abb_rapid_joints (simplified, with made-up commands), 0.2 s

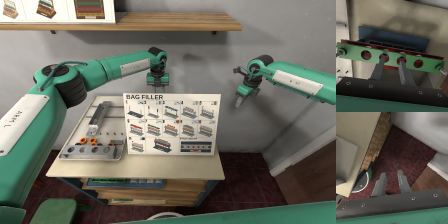R joints 89 61 -93 92 -91 86 -1, 616 -419 158, 1 0 -100, 53 -85 0, 27. L joints 92 4 -99 54 -83 84 43, 728 -7 157, -1 1 -100, -11 -99 0, 35. Torso joints 656. Base. Camera 137 -9 628, 69 -6 -72, -8 -100 0
T_ROB_R: MoveAbsJ [89.2,60.9,-92.7,91.8,-90.8,86.0,-1.3], v10, fine, tool0;
T_ROB_R: g_MoveTo 27.0;
T_ROB_L: MoveAbsJ [92.0,4.4,-99.3,54.4,-83.0,84.0,43.1], v10, fine, tool0;
T_ROB_L: g_MoveTo 35.0;
Set_torso [655.9];
Set_base [0.0,0.0,0.0];

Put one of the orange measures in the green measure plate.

T_ROB_R: MoveAbsJ [89.2,60.8,-92.7,91.8,-90.9,86.0,-1.2], v10, fine, tool0;
T_ROB_L: MoveAbsJ [93.6,9.7,-99.0,60.0,-82.7,85.0,43.3], v200, fine, tool0;
T_ROB_L: g_MoveTo 43.0;
